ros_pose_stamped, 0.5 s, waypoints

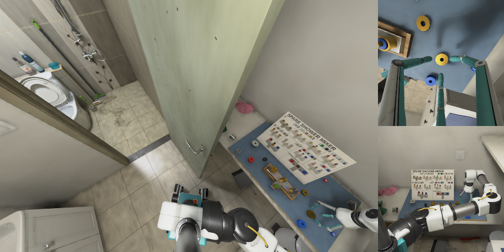R 131 -752 930, 0 0 -100, -83 -56 0, 55, tips 0 -34 199, 29 17 200, -29 17 200. Base. Camera 88 -3 1832, 50 8 -86, 15 -99 -1
pose: {position: {x: 0.1315, y: -0.7522, z: 0.9298}, orientation: {x: -0.884, y: 0.468, z: -0.002, w: 0.001}}
gripper: {position: 0.0548}
thumb: {thumb_x: 0.0000, thumb_y: -0.0342, thumb_z: 0.1994}
index: {index_x: 0.0292, index_y: 0.0168, index_z: 0.1997}
middle: {middle_x: -0.0289, middle_y: 0.0168, middle_z: 0.1998}
base: {forward: 0.0000, left: 0.0000, turn_left: 0.000}

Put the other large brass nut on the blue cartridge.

pose: {position: {x: 0.1311, y: -0.7552, z: 0.8938}, orientation: {x: -0.906, y: 0.424, z: -0.002, w: 0.000}}
gripper: {position: 0.0547}
thumb: {thumb_x: 0.0000, thumb_y: -0.0328, thumb_z: 0.1994}
index: {index_x: 0.0276, index_y: 0.0158, index_z: 0.1997}
middle: {middle_x: -0.0274, middle_y: 0.0157, middle_z: 0.1999}
base: {forward: 0.0000, left: 0.0002, turn_left: 0.000}
